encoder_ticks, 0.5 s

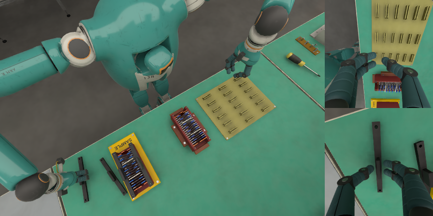R joints 55 103 -69 101 101 -65 -67, 352 -526 29, -1 0 -100, 20 98 0, 21, tips 0 -20 145, 12 18 147, -12 18 147. L joints 130 87 -113 127 -68 75 56, 345 262 187, 1 0 -100, 100 -2 1, 11, tips 0 15 145, 12 -14 146, -12 -14 147. Torso joints 482. Base. Camera 500 -175 713, -32 17 -93, 53 85 -3
2671,3222,1267,3199,3193,1308,1283,21,0,-20,145,12,18,147,-12,18,147,3531,3038,761,3498,1274,2900,2681,11,0,15,145,12,-14,146,-12,-14,147,482,0,0,2048

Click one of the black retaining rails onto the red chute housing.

2671,3223,1267,3200,3194,1308,1283,5,0,-11,145,12,9,147,-12,9,147,3531,3038,761,3498,1274,2900,2681,11,0,14,145,12,-13,146,-12,-13,147,482,0,0,2048
